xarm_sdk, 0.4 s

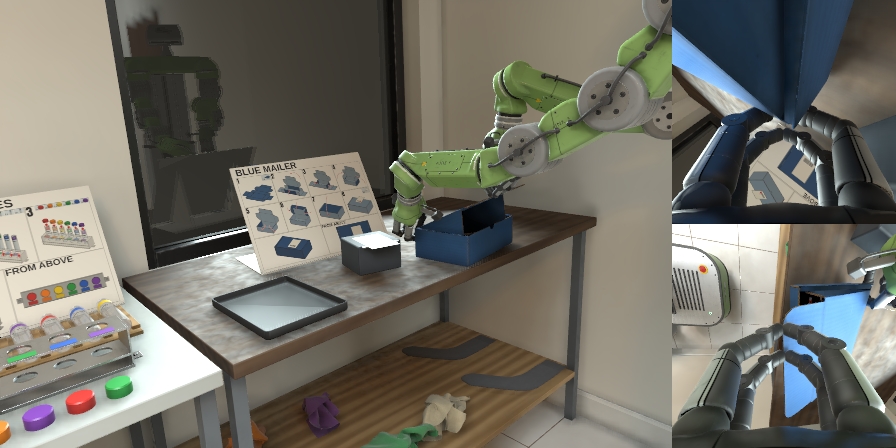R 510 47 190, 16 2 -99, 98 14 16, 0, tips 18 -7 147, 18 5 147, -18 7 147, -18 -5 147. L 739 115 60, 45 -44 -78, -9 84 -53, 0, tips 19 9 143, 18 -1 143, -18 -5 143, -18 4 143. Base. Camera -193 1088 426, 77 -59 -24, -62 -78 -7
right.set_servo_cartesian([510.4, 47.0, 190.0, 170.8, 0.0, 98.4])
right.set_gripper_position(0)
right.move_thumb(18.4, -6.8, 146.6)
right.move_index(18.4, 5.4, 147.2)
right.move_middle(-18.4, 7.3, 146.7)
right.move_ring(-18.4, -5.0, 146.8)
left.set_servo_cartesian([738.7, 114.7, 59.8, -145.5, 19.7, -160.8])
left.set_gripper_position(0)
left.move_thumb(18.5, 8.8, 143.1)
left.move_index(18.4, -0.9, 143.0)
left.move_middle(-18.4, -5.5, 142.6)
left.move_ring(-18.4, 4.2, 143.0)
base.move(0.0, 0.0, 0.0)

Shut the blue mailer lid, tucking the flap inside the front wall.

right.set_servo_cartesian([510.5, 47.0, 189.9, 170.8, 0.0, 98.4])
right.move_thumb(18.4, -3.6, 144.6)
right.move_index(18.4, -0.3, 144.3)
right.move_middle(-18.4, 2.3, 144.7)
right.move_ring(-18.4, 0.0, 144.8)
left.set_servo_cartesian([738.7, 114.9, 59.6, -145.5, 19.7, -160.8])
left.set_gripper_position(22)
left.move_thumb(18.5, 14.1, 144.2)
left.move_index(18.4, -5.4, 145.1)
left.move_middle(-18.4, -10.5, 144.6)
left.move_ring(-18.4, 8.9, 144.0)
base.move(0.0, -0.1, 0.0)
